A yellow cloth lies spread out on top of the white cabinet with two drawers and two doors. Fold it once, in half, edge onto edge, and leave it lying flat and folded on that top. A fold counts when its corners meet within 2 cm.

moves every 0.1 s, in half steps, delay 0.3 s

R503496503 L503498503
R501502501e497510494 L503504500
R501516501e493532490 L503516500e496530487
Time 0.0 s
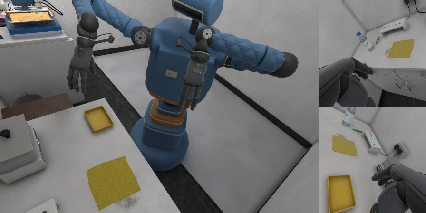C544 R438619396500600500484500401096t517487622i529606624m506607625r482607621e414570494 L536605376500600500516500599096t517513622i529394623m506393625r482393621e618564388

R501534499e489554488 L501532499e495550480
R501546499e489564488 L501546499e493556479
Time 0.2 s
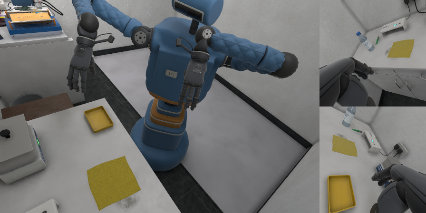C544 R438619396500600500484500401096t517487622i529606624m506607625r482607621e414571494 L536606376500600500516500599096t517513622i529394623m506393625r482393621e618565388

R501548501e490562490 L501548499e495556480
R501536504501500501500e496548493 L503538503500500500500e495546483
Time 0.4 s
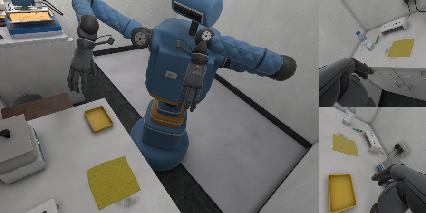C544 R437623395500600500484500401096t517487622i529606623m506607625r482607621e413577493 L536609376500600500516500599096t517513622i529394623m506393625r482393621e617570385

R503534506e499544493 L501536504e495546483
R503538503e499546493 L503538503e495550480
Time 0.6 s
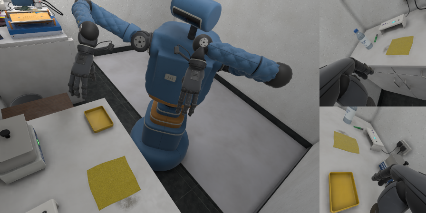C544 R437629395500600500484500401096t517487622i529606624m506607625r482607621e412584492 L536615375500600500516500599096t517513622i529394623m506393625r482393621e617576383

R501538501e499544496 L503538500e495550480
R501534504e501538499 L503534503e493546481
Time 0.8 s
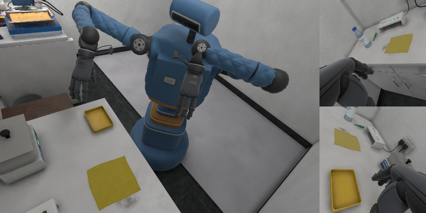C544 R438633395500600501484501401096t517487622i529606623m506607625r482607621e412588492 L536619376500600500516500599096t517513622i529394623m506393625r482393621e616581381

R503532506e503536500 L503534506e493546481
R503528506e504534501 L503528506e492544483
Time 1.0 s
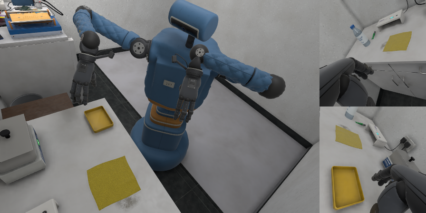C544 R437638395500600501484501401096t517487622i529606623m506607625r482607621e412593492 L536624375500600501516499599096t517513622i529394623m506393625r482393621e615586379

R503516506499500499500e506526503 L503516506e492534486
R503500506 L503500506
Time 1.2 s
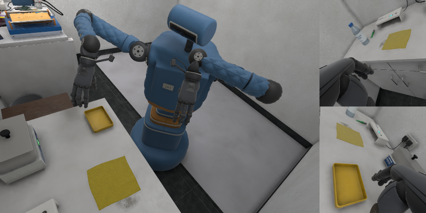C544 R438642395500600501484501401096t517487622i529606623m506607625r482607621e412596492 L536628376500600500516500599096t517513622i529394623m506393625r482393621e615591377

hold
hold
